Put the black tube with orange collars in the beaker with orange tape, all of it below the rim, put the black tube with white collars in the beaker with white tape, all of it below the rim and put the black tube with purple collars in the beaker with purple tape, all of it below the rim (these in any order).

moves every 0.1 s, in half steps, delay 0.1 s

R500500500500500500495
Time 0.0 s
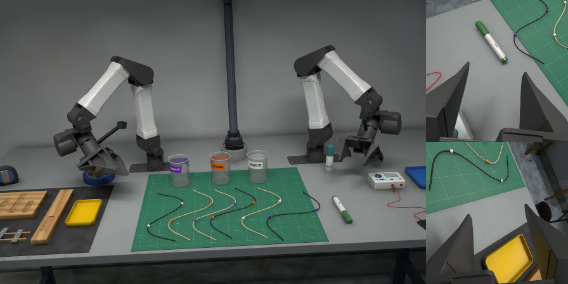C523 R425654549557558442476444421075 L602653555457560432421512560075

R506498497499494508500
R513496493500486520494
R519494488499480530500
R521492484497478534495
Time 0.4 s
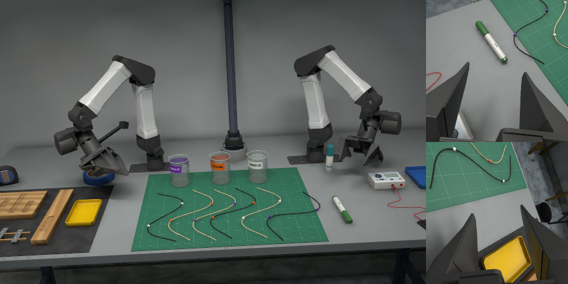C523 R427654548555564446487443419064 L602653555457560432421512560075

R521492484496478537500
R521492484497478534494
R521492484497478534500
R520490482497478534495
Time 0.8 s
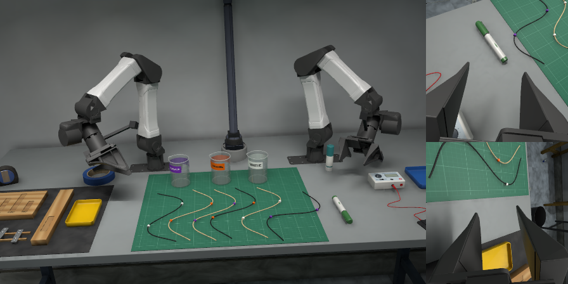C523 R431653546548574453513442420053 L602653555457560432421512560075

R518490480497478536500
R518492480496478537494
R518494480496480537500
R520494482495478535495
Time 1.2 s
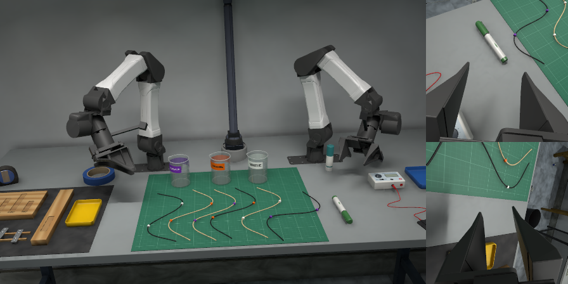C523 R435652543536584459538447424042 L602653555457560432421512560075

R518494480497478534500
R516496480496478537494
R516496482496478537500
R519498484496476537500
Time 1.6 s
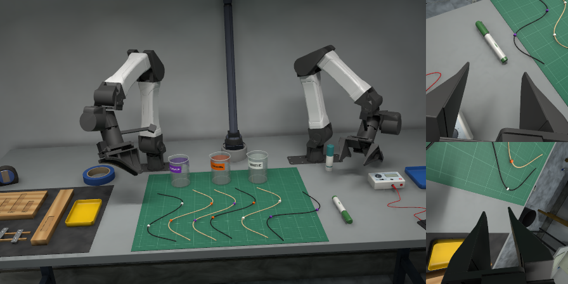C523 R438652541523590463559457432031 L602653555457560432421512560075

R520502480495476535500
R526508475495476535500
R532520473495478535500
R536534472497478534500
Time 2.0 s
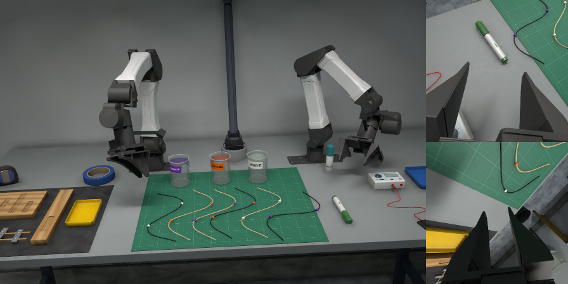C523 R443654537508593464577471443031 L602653555457560432421512560075

R534544473497476534500
R534554477499476534500
R532558479499476536500
R534560479499478536500
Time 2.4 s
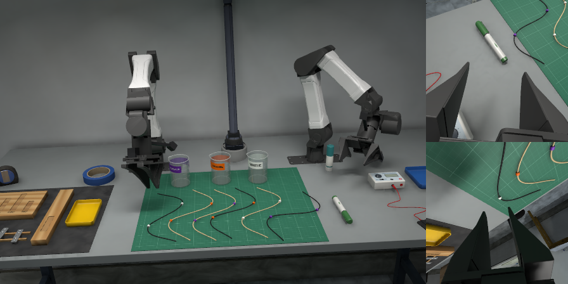C523 R449663532493592463589489456031 L602653555457560432421512560075

R527546483499482526500
R515528492499490514500
hold
R502504500
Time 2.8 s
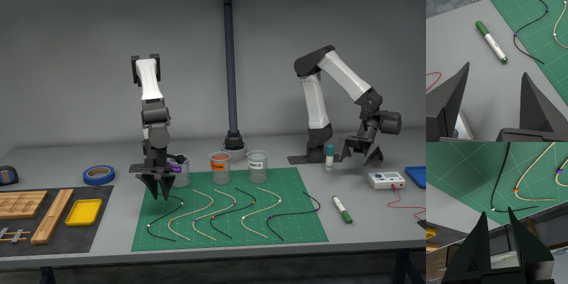C523 R452668530485591461593499463031 L602653555457560432421512560075

R500504500500500502495
R495516494502500504500
R492534485503500506495
R490552477505500508500
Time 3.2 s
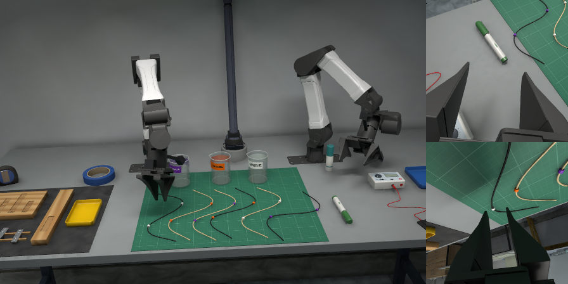C523 R452670529484591462593501463022 L602653555457560432421512560075

R487556473503500508500
R488550479503500506500
R491536487
R493526495
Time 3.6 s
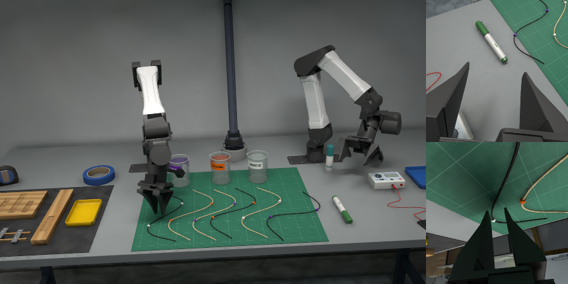C523 R450679525481591463593505464022 L602653555457560432421512560075

R494520499
R496518500
R498518500
R496514500
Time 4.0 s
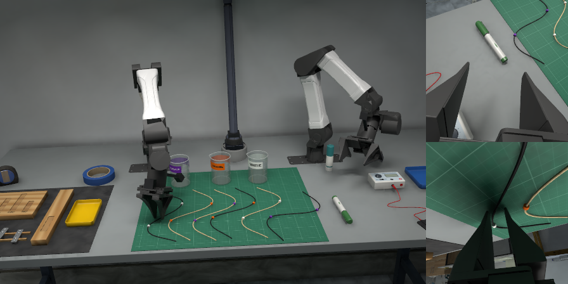C523 R450681524481591463593505464022 L602653555457560432421512560075

R494514501
R496516500
hold
hold
R496516500500500502484
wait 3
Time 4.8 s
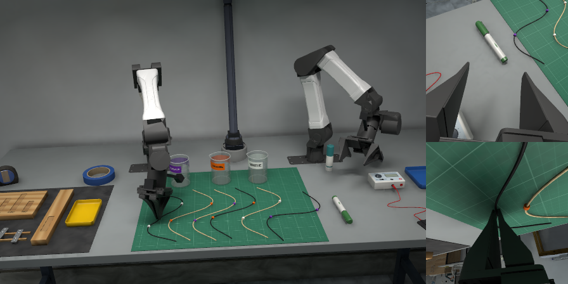C523 R450681524480590462593505463002 L602653555457560432421512560075

R498516504
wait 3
R501506506502496500500
R503492508502492500500
R505472510500486500500
R509448511498482498500
R517424510494476497500
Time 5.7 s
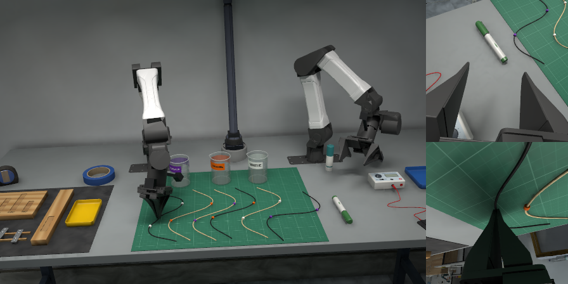C523 R450679526483591462595505469002 L602653555457560432421512560075

R523406510492472497500
R525392512490466497500
R525384514490462497500
R528378517492460497500
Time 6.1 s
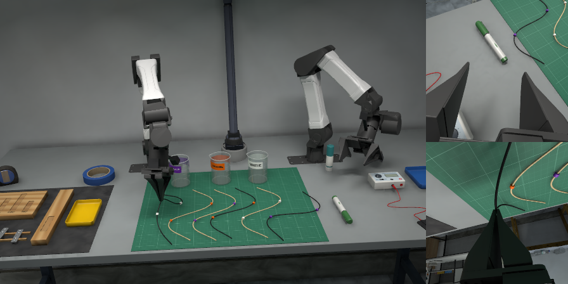C523 R454662528492589455599502487002 L602653555457560432421512560075

R530376519492458497500
R532374521492458497500
R532378521492460497500
R534380521492460497500
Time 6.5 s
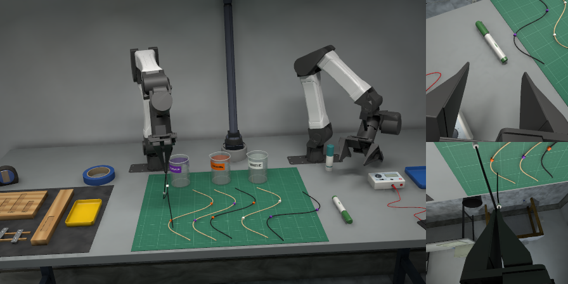C523 R460640531507586450599500514002 L602653555457560432421512560075

R538382520492458497500
R545388526492458497500
R551398531492458497500
R558414539493462495500
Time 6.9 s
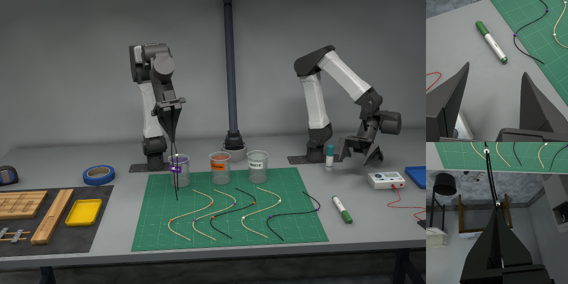C523 R467618535522583449592500539002 L602653555457560432421512560075

R569424544493462495500
R577436551493464495500
R586448556491464495500
R592460561493466493500
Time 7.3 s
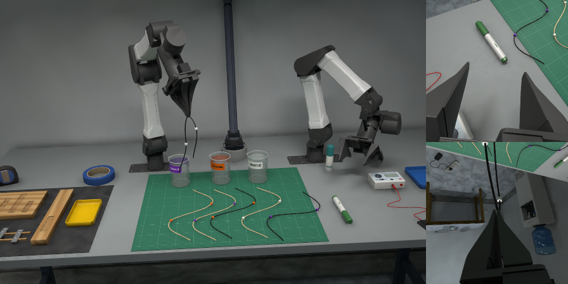C523 R480604543537580452580499560002 L602653555457560432421512560075

R599468563493468493500
R602476562493470493500
R606484560493472493500
R612490561493472493500
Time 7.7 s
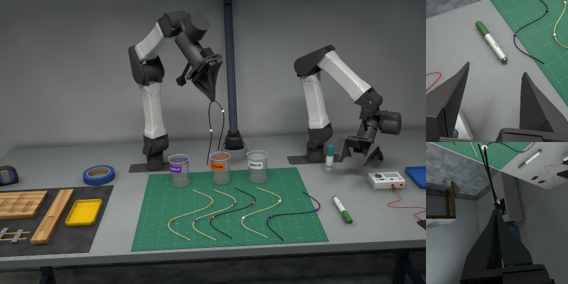C523 R498599554551575458565498576002 L602653555457560432421512560075

R617492563493472493500
R615490565493472491500
R611490566495472490500
R600490561495474492500
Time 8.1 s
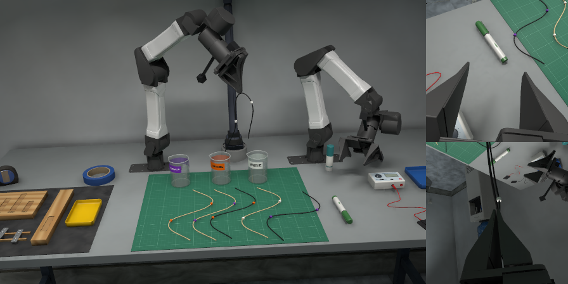C523 R519597566561571466550499587002 L602653555457560432421512560075

R592492553495478492500
R577494545495482494500
R564496538495484494500
R551496527495488494500
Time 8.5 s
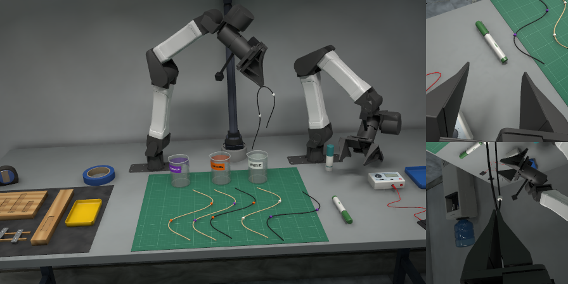C523 R535596576568568473537499593002 L602653555457560432421512560075

R538498520498490496500
R523498512
hold
hold
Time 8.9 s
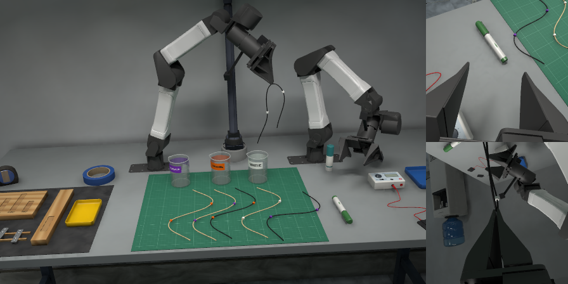C523 R541596579571566476533500595002 L602653555457560432421512560075

hold
hold
hold
hold
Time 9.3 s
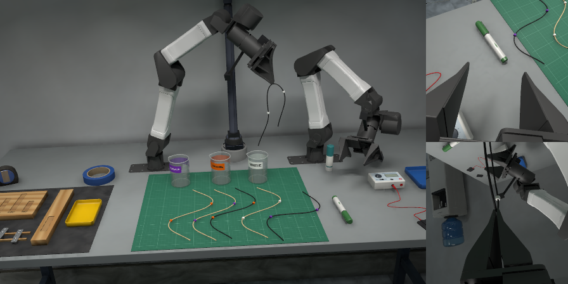C523 R541596579571566476533500595002 L602653555457560432421512560075

hold
hold
hold
hold
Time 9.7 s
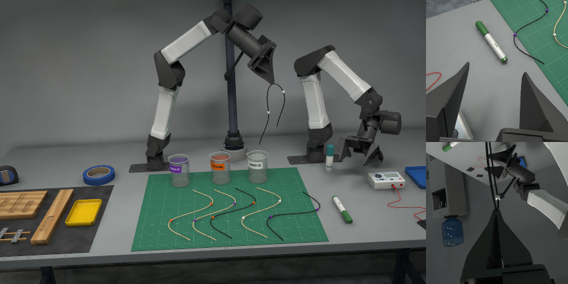C523 R541596579571566476533500595002 L602653555457560432421512560075

hold
hold
hold
hold
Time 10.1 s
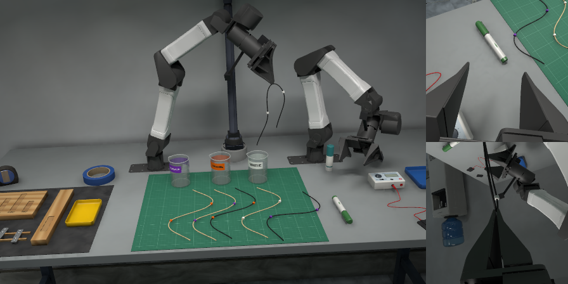C523 R541596579571566476533500595002 L602653555457560432421512560075

hold
hold
hold
hold
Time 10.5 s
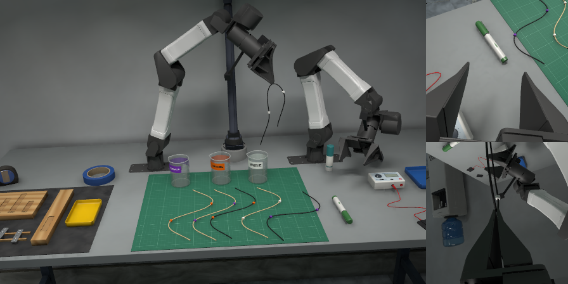C523 R541596579571566476533500595002 L602653555457560432421512560075

hold
hold
hold
hold
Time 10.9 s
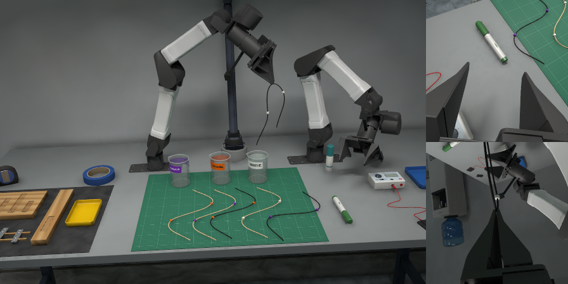C523 R541596579571566476533500595002 L602653555457560432421512560075

hold
hold
hold
hold
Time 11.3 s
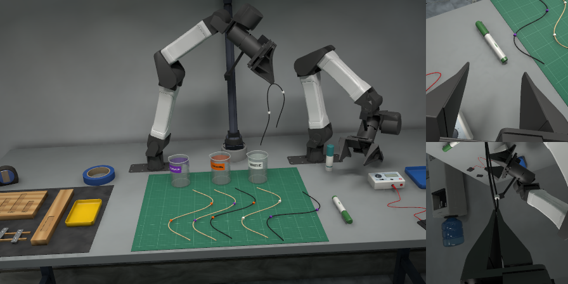C523 R541596579571566476533500595002 L602653555457560432421512560075

hold
hold
hold
hold
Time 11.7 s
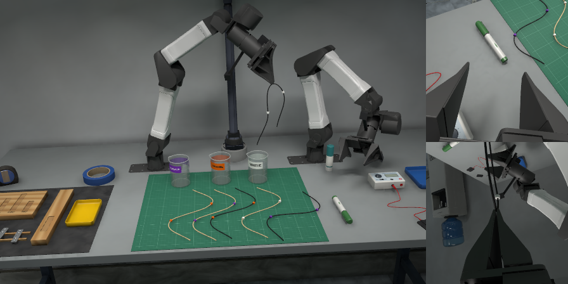C523 R541596579571566476533500595002 L602653555457560432421512560075

hold
hold
hold
hold
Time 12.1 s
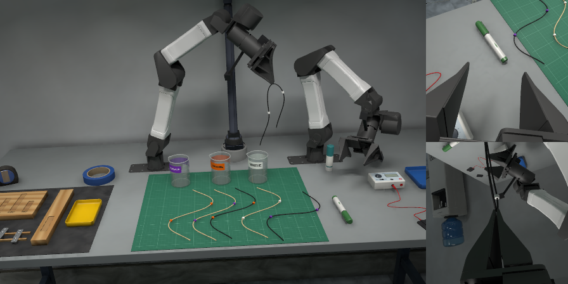C523 R541596579571566476533500595002 L602653555457560432421512560075

hold
hold
hold
hold
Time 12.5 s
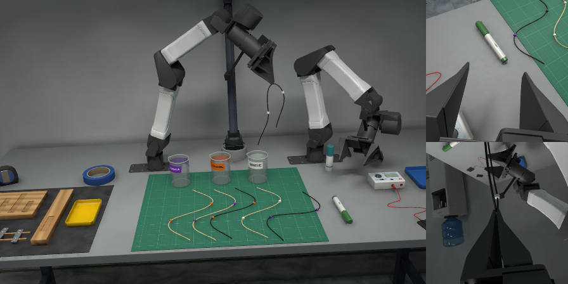C523 R541596579571566476533500595002 L602653555457560432421512560075

hold
hold
hold
hold
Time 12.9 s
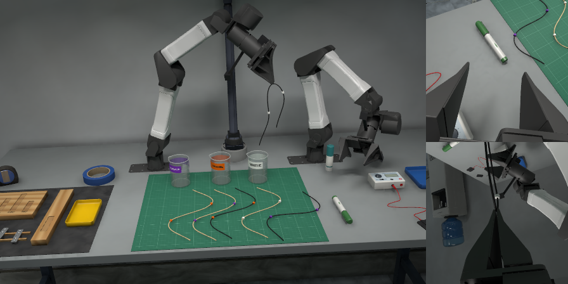C523 R541596579571566476533500595002 L602653555457560432421512560075

hold
hold
hold
hold
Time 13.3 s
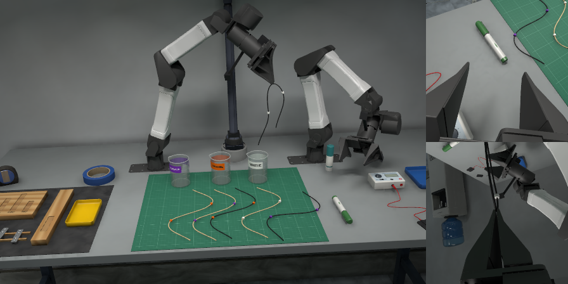C523 R541596579571566476533500595002 L602653555457560432421512560075

hold
hold
hold
hold
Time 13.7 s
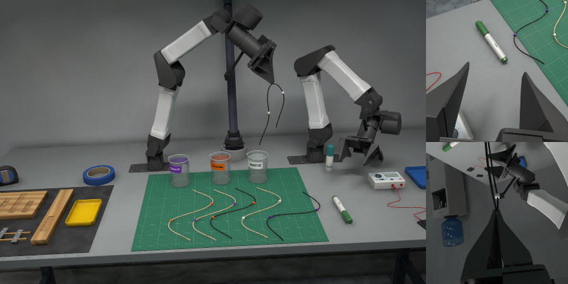C523 R541596579571566476533500595002 L602653555457560432421512560075

hold
hold
hold
hold
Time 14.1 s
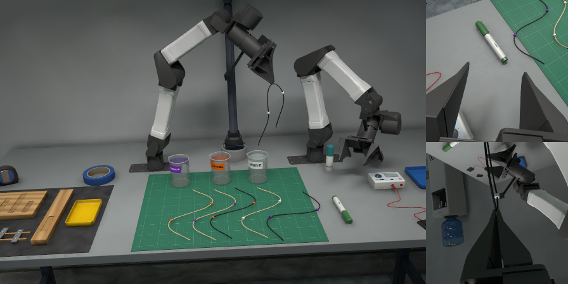C523 R541596579571566476533500595002 L602653555457560432421512560075

hold
hold
hold
hold
hold
